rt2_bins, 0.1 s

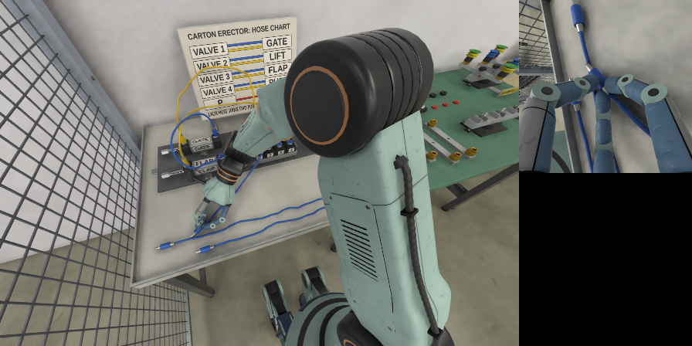R 309 282 18, -41 61 -68, 39 -56 -73, 9, tips 0 -17 147, 9 2 145, -10 2 145. Base. Head -17 53. Camera 52 188 553, 58 -18 -80, -29 -96 0

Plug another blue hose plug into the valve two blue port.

0 128 128 128 128 128 128 243 128 128 128 128 128 128 129 129 126 128 128 128 128 128
